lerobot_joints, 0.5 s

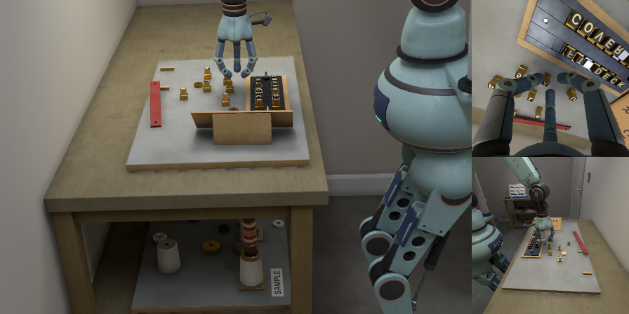R joints 8 29 114 1 33 -98, 447 -64 77, 1 0 -100, 2 100 0, 26, tips 0 -21 146, 18 11 147, -19 10 147. Torso joints 316. Base. Camera 390 1538 722, 4 -87 -49, -100 -2 -4
{"j1.pos": 8.0, "j2.pos": 28.7, "j3.pos": 113.6, "j4.pos": 1.0, "j5.pos": 32.7, "j6.pos": -97.6, "grip.pos": 19, "thumb_x.pos": 0.0, "thumb_y.pos": -21.2, "thumb_z.pos": 146.5, "index_x.pos": 18.3, "index_y.pos": 10.6, "index_z.pos": 146.9, "middle_x.pos": -18.6, "middle_y.pos": 10.4, "middle_z.pos": 146.9, "t1.pos": 316.0, "forward.pos": 0.0, "left.pos": 0.0, "turn_left.pos": 0.0}

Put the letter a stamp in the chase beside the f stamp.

{"j1.pos": 7.8, "j2.pos": 31.4, "j3.pos": 109.2, "j4.pos": 1.0, "j5.pos": 34.3, "j6.pos": -97.8, "grip.pos": 19, "thumb_x.pos": 0.0, "thumb_y.pos": -21.0, "thumb_z.pos": 147.2, "index_x.pos": 18.5, "index_y.pos": 10.6, "index_z.pos": 146.8, "middle_x.pos": -18.8, "middle_y.pos": 10.4, "middle_z.pos": 146.8, "t1.pos": 315.9, "forward.pos": 0.0, "left.pos": 0.0, "turn_left.pos": 0.0}
